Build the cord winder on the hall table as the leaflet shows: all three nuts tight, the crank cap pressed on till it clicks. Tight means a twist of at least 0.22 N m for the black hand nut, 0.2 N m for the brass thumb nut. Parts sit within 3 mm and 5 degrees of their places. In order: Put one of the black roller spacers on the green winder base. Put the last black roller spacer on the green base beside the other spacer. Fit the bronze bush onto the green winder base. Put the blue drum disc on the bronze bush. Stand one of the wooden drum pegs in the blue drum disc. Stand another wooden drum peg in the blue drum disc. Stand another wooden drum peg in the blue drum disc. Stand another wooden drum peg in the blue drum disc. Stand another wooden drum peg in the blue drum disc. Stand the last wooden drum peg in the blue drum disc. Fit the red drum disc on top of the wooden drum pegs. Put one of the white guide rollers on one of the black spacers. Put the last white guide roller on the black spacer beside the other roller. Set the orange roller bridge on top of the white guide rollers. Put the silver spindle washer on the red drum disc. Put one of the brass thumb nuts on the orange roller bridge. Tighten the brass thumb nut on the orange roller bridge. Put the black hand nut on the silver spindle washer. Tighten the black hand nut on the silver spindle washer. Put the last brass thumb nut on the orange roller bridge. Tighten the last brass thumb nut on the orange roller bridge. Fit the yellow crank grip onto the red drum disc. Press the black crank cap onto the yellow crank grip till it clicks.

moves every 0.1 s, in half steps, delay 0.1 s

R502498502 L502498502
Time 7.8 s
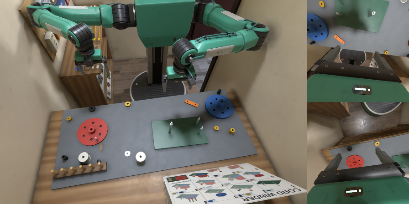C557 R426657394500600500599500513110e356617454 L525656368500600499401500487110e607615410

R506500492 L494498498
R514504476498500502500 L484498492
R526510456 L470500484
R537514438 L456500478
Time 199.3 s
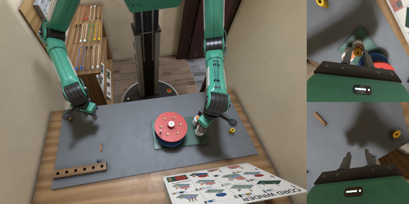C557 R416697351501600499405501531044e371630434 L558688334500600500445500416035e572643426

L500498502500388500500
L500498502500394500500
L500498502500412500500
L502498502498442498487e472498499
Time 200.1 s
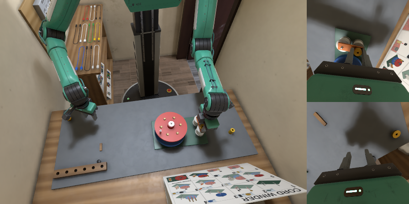C557 R416697352501600499405501531044e371630434 L558688334500600500501500400025e562644427

L502500502500612500496
L502500502500616500500e570486489
L502500502500616500500
L502500502500618500500
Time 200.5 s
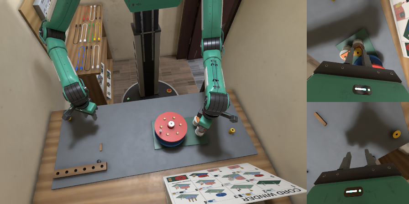C557 R416697351501600499405501531044e371630433 L558688334500600500428500431025e575642426

L502500502500616500500
L502500502500616500500
L502500502500616500500
L502500502500614500500
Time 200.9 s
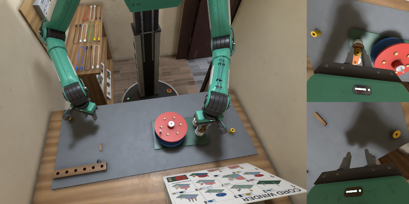C557 R416697352501600499405501531044e371630434 L558688334500600499400500507025e587637423

L502500502500616500500
L502500502500610500500
L502500502500588500500
L502500502500564500500
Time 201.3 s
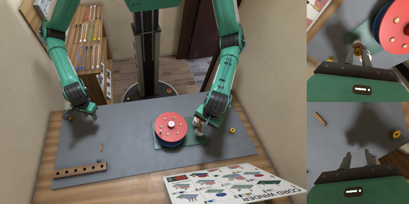C557 R416697351501600499405501531044e371630434 L558688334500600499432500574025e595632420

L502500502500534500500
hold
hold
hold
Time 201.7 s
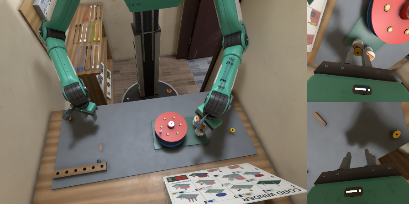C557 R416697351501600499405501531044e371630434 L558688334500600499444500583025e597631419

L502498502
hold
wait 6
L502498502500480500510
L502500502500456500500
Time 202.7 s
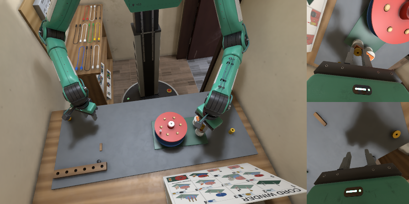C557 R416697351501600499405501531044e371630434 L558688333500600499443500582029e596631419

L502500502500426500500
L500500502500402500500
L500498502500388500500
L500500504500388500500
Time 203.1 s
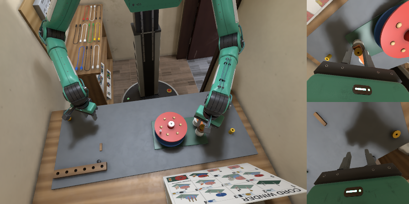C557 R416697351501600499405501531044e371630434 L558688333500600499407500536035e589636422

L502498502500388500500
L502498502500386500500
L502500502500388498500
L500500502500388498500
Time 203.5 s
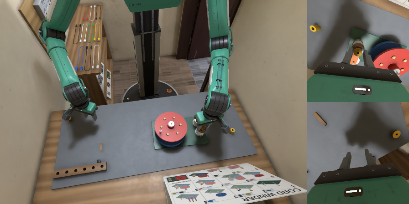C557 R416697351501600499405501531044e371630434 L558688334500600500411500455035e578641425

L500498502500388500500
L502498502500388500500
L502498502498388498500e443508503
L502498502498390498500
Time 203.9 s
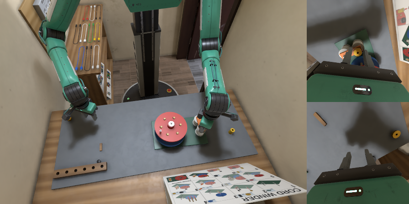C557 R416697351501600499405501531044e371630434 L558688334500600500473500404035e565644427

L501498504500412500500
L500498502500442500487
L500500502500490498500
L502500502500532500500
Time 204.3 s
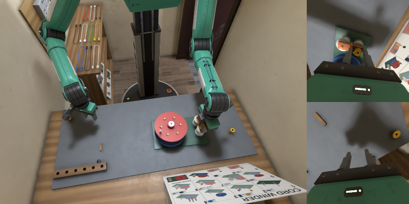C557 R416697351501600499405501531044e371630433 L558688334500600501527501404025e558644427

L502500502500574500500
L502500502498602500500e563494496
L502500502500614500496
L502500502500614500500
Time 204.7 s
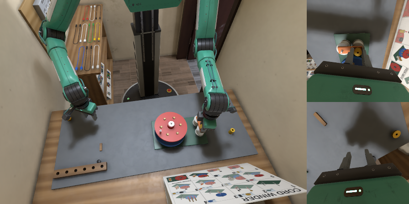C557 R416697351501600499405501531044e371630434 L558688334500600500472500404025e569643426

L502500502500616500500
L502500502500616500500
L502500502500616500500
L502500502500616500500
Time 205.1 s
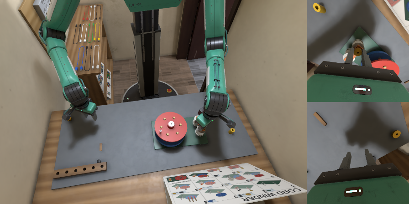C557 R416697351501600499405501531044e371630434 L558688334500600500410500457025e581640425

L502500502500614500500
L502500502500614500500
L502500502500616500500
L502500502500612500500
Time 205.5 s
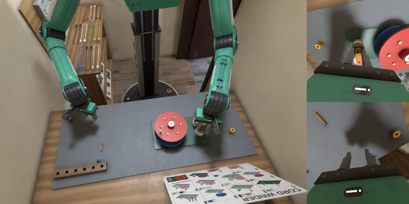C557 R416697352501600499405501531044e371630434 L558688334500600499407500537025e591635422

L502500502500590500500
L502500502500564500500
L502500502500534500500
hold
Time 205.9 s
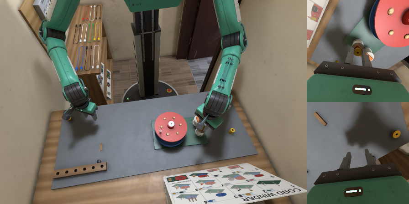C557 R416697351501600499405501531044e371630434 L558688334500600499442500582025e596631419

hold
L502498502
hold
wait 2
L502498502500480500510
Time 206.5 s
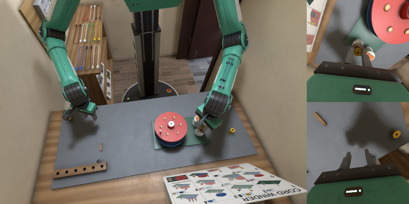C557 R416697351501600499405501531044e371630434 L558688334500600499444500583025e596631419

L502500502500454500500
L502500502500424500500
L502500502500402500500
L502498502500390500500
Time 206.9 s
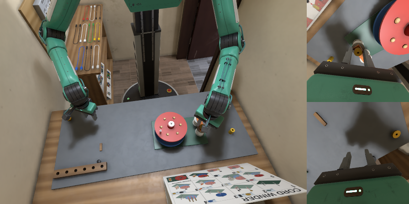C557 R416697351501600499405501531044e371630434 L558688333500600499411500545035e591635422

L500498502500388498500
L500498502500386498500
L502498502500386500500
L501500504500386500500
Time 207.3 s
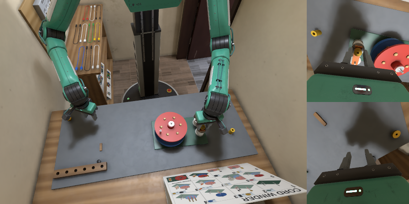C557 R416697351501600499405501531044e371630434 L558688334500600500407500464035e580640425

L502498502498388500500
L500498502498388498500
L502498502500388498500
L502498502500388500500e441506501
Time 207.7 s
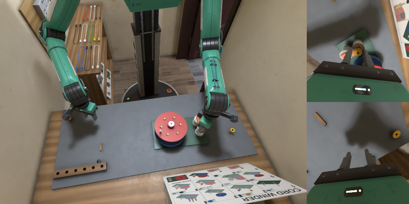C557 R416697351501600499405501531044e371630434 L558688334500600500464500407035e567644426

L500500502500392500500
L502500502500412498500
L500498502500442498487
L502498502498490500500
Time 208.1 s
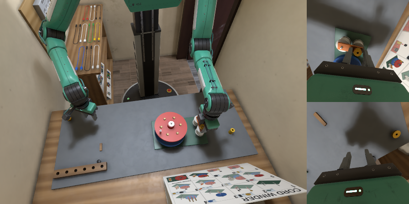C557 R416697351501600499405501531044e371630434 L558689334500600501526501403028e557644427

L502498502498534500500
L502498502500574500500
L502498502500600500500e563494494
L502498502500614500495
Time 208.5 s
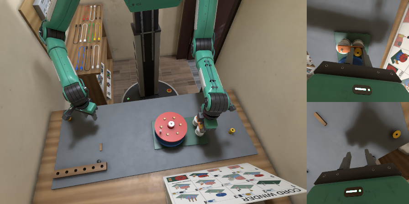C557 R416697351501600499405501531044e371630434 L558689334500600500481500402025e564644427

L502498502500614500500
L502498502500614500500
L502498502500616500500
L502498502500616500500
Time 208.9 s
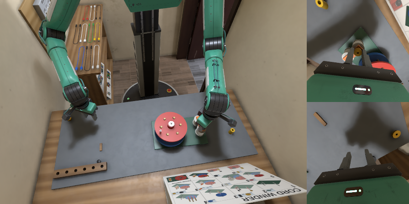C557 R416697351501600499405501531044e371630434 L558688334500600500415500447025e577641425

L502498502500616500500
L502498502500614500500
L502498502500614500500
L502498502500614500500
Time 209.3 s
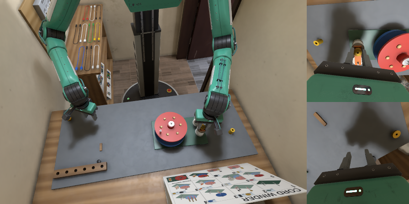C557 R416697351501600499405501531044e371630434 L558688334500600500404500528025e588636422

L502498502500610500500
L504498502500588500500
L504498502500562500500
L504498502500534500500
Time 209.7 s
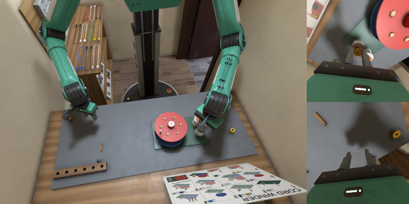C557 R416697351501600499405501531044e371630434 L558688333500600500440500580025e595632420

hold
hold
L504498502500480500510
L504498502500454500500
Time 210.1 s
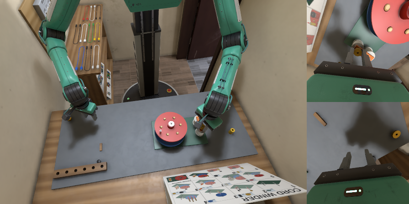C557 R416697351501600499405501531044e371630434 L558688333500600500440500580027e595632420

L502498502500424500500
L500500502500400500500
L502500502500388500500
L500500502500388500500e458522511
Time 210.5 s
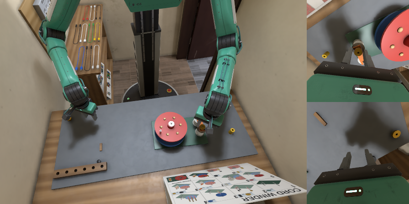C557 R416697351501600499405501531044e371630434 L558688334500600500404500526035e588636423

L500498502500386500500
L502498502500386498500
L501498504500386498500
L502498502500386500500
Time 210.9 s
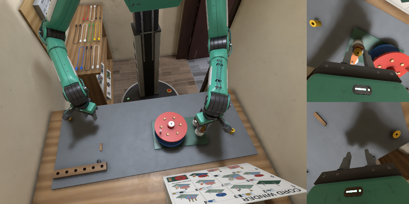C557 R416697351501600499405501531044e371630434 L558688334500600500416500446035e578641425

L502498502498388500500
L500498502500388498500
L500498502500388498500
L500498502498392500500e443504501
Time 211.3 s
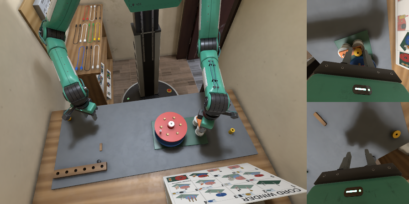C557 R416697351501600499405501531044e371630434 L558688334500600500482500402035e564644426

L502500502498410500500
L502498502500442498487
L502500502500490498500
L502498502500534500500
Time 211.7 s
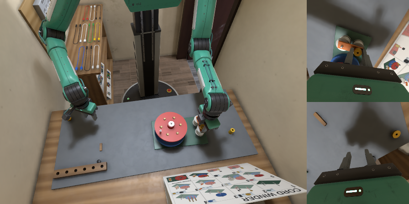C557 R416697351501600499405501531044e371630434 L558689334500600500525500403025e558644427

L502498502500574500500
L502498502500602500500
L502498502500612500495
L502498502500614500500e570488490
